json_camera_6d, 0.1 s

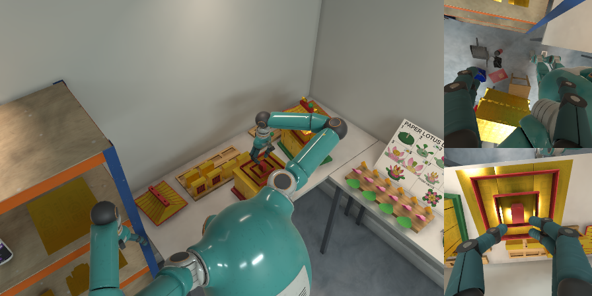R 186 45 1763, 3 71 70, -82 42 -39, 35, tips 0 -26 145, 12 26 146, -12 26 146. L -309 345 1188, 5 70 71, 73 -51 45, 126, tips 0 75 145, 12 -74 147, -12 -74 147. Base. Camera 2268, -5 -70 -71
{"right": {"position": [0.186, 0.045, 1.763], "rotation": [0.567, 0.564, -0.600, -0.823, 0.418, -0.385], "gripper": 0.035, "thumb": [0.000, -0.026, 0.145], "index": [0.012, 0.026, 0.146], "middle": [-0.012, 0.026, 0.146]}, "left": {"position": [-0.309, 0.345, 1.188], "rotation": [-0.677, -0.495, 0.544, 0.734, -0.508, 0.451], "gripper": 0.126, "thumb": [0.000, 0.075, 0.145], "index": [0.012, -0.074, 0.147], "middle": [-0.012, -0.074, 0.147]}, "base": [0.000, 0.000, 0.000]}

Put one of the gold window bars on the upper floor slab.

{"right": {"position": [0.173, 0.021, 1.778], "rotation": [0.465, 0.612, -0.639, -0.885, 0.348, -0.310], "gripper": 0.036, "thumb": [0.000, -0.028, 0.145], "index": [0.012, 0.027, 0.146], "middle": [-0.012, 0.027, 0.146]}, "left": {"position": [-0.309, 0.345, 1.189], "rotation": [-0.677, -0.494, 0.545, 0.734, -0.508, 0.451], "gripper": 0.126, "thumb": [0.000, 0.075, 0.145], "index": [0.012, -0.074, 0.147], "middle": [-0.012, -0.074, 0.147]}, "base": [0.000, 0.000, 0.000]}
